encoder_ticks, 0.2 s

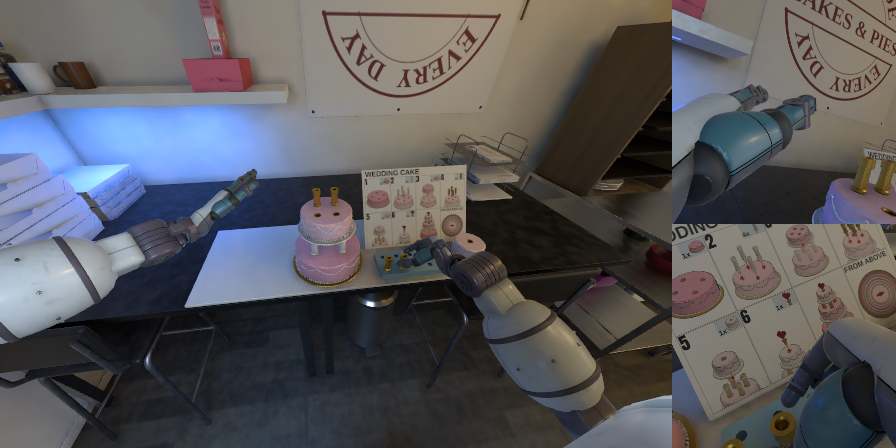R joints 7 35 15 127 26 -60 78, 615 -413 937, 55 48 -69, 65 -76 -1, 26, tips 21 26 153, 22 90 155, 9 54 93. L joints 97 51 -92 101 33 5 94, 773 17 1098, 5 -87 -48, -87 20 -46, 58, tips 88 -109 107, 46 -181 114, 8 -193 122. Torso joints 494. Base. Head -18 37. Camera 189 -27 1474, 75 -25 -61, -32 -95 0
2133,2447,2222,3492,2339,1366,2934,26,21,26,153,22,90,155,9,54,93,3156,2627,1007,3200,2425,2110,3117,58,88,-109,107,46,-181,114,8,-193,122,494,0,0,2048,1839,2473

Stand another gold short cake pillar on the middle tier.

2133,2447,2223,3493,2339,1366,2934,19,21,32,153,22,86,155,9,54,93,3156,2627,1007,3201,2425,2110,3117,58,89,-108,106,46,-181,114,8,-194,121,494,0,0,2048,1840,2473
